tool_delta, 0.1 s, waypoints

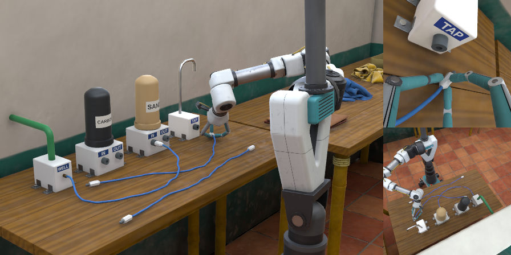R 85 736 2170, -10 70 71, 80 -36 47, 15, tips 0 -14 198, 10 6 198, -13 9 199. Camera 758, 0 31 95, 100 0 0

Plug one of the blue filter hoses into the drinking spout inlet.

R522513474500500500485t500506499i497499500m506494497
